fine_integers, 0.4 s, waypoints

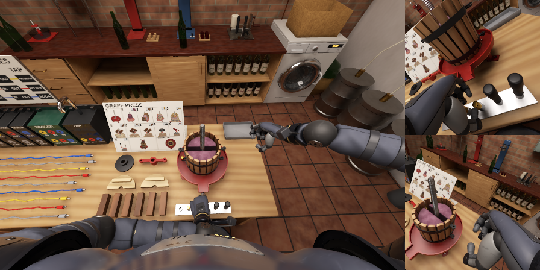R 438 -198 323, -10 37 -92, 96 26 0, 14, tips 17 27 106, 17 67 107, 6 44 74, -10 40 66, -21 39 60. L 258 -12 55, 5 -8 -100, -98 -22 -4, 14, tips 17 -26 106, 18 -67 108, 6 -44 74, -10 -40 66, -21 -39 60. Base. Head 0 55. Camera 122 0 831, 57 0 -82, 0 -100 0
43752,-19784,32347,-17032,-22298,-3436,1359,1685,2682,10602,1723,6728,10738,640,4354,7418,-998,4040,6594,-2137,3909,5969,25814,-1174,5492,24271,-19455,1426,1443,1746,-2614,10637,1761,-6749,10770,604,-4365,7386,-1002,-4026,6595,-2115,-3904,5952,0,0,0,-2,9605

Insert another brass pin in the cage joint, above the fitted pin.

43753,-19795,32341,-17034,-22295,-3437,1320,1688,2673,10603,1679,6735,10738,639,4357,7431,-1002,4048,6602,-2106,3909,5976,25954,-1121,4187,24303,-19491,1528,1462,1745,-2579,10637,1777,-6710,10743,600,-4376,7388,-1010,-4029,6563,-2157,-3911,5978,1,1,1,-6,9605
